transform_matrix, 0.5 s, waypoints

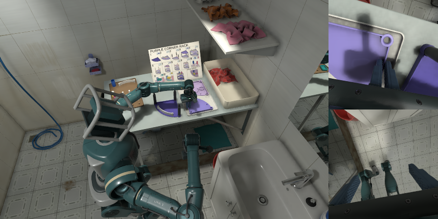R 381 -202 181, 0 0 -100, -18 -98 0, 110. L 612 288 27, 1 0 -100, -99 15 -1, 7. Base. Camera 118 -654 1165, 21 64 -74, 93 -37 -6
right matrix: 0.985 -0.175 -0.001 0.381 -0.175 -0.985 -0.001 -0.202 -0.001 0.002 -1.000 0.181; gripper: 0.110
left matrix: -0.152 -0.988 0.010 0.612 -0.988 0.152 -0.002 0.288 0.001 -0.010 -1.000 0.027; gripper: 0.007
base: 0.000 0.000 0.000

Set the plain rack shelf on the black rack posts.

right matrix: 0.985 -0.175 -0.001 0.381 -0.175 -0.985 -0.001 -0.201 -0.001 0.002 -1.000 0.181
left matrix: -0.152 -0.988 0.009 0.612 -0.988 0.152 -0.003 0.288 0.001 -0.010 -1.000 0.022; gripper: 0.000
